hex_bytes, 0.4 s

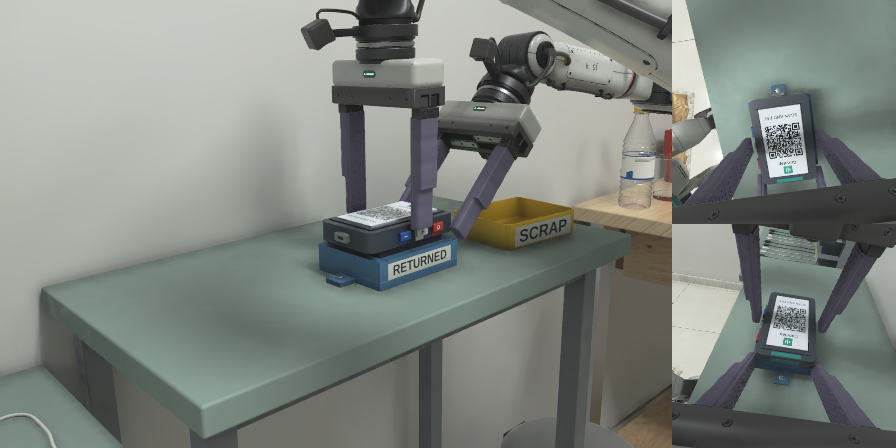R 108 211 804, -54 71 -46, -65 0 76, 83. L 52 187 756, 0 100 0, -65 0 76, 94. Base. Camera 257, -1 26 97, 100 3 0

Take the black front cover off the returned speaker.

8067FF8178008008006A08008008008008008006A0800800800
